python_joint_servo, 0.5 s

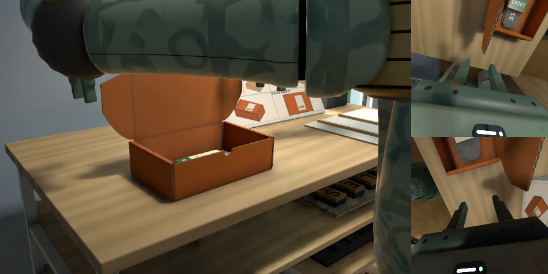R joints 107 32 -88 97 135 -111 17, 504 -116 165, 0 8 -100, 100 -9 -1, 55. L joints 95 35 -64 65 134 -138 -12, 607 284 181, -2 -10 -100, -100 5 1, 40. Torso joints 279. Base. Camera -51 585 322, 71 -64 -31, -67 -74 0
right.servo_j([1.868, 0.557, -1.530, 1.699, 2.351, -1.935, 0.295])
right.gripper.move(0.055)
left.servo_j([1.664, 0.614, -1.112, 1.129, 2.342, -2.412, -0.207])
left.gripper.move(0.040)
torso.move(0.279)
base.move(0.000, 0.000, 0.000)

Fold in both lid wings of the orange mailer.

right.servo_j([1.864, 0.464, -1.498, 1.340, 2.382, -2.024, 0.080])
right.gripper.move(0.047)
left.servo_j([1.661, 0.608, -1.101, 1.129, 2.328, -2.413, -0.237])
